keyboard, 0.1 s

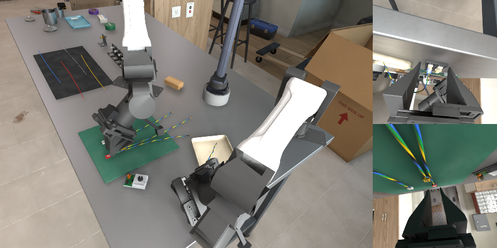R -162 505 418, -60 68 -42, 58 1 -81, 24. L 66 520 282, -41 70 58, -81 2 -59, 64. Camera 533, 6 68 73, 100 -9 0

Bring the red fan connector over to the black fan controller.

R> f4 s1 L> d1 r2 s1
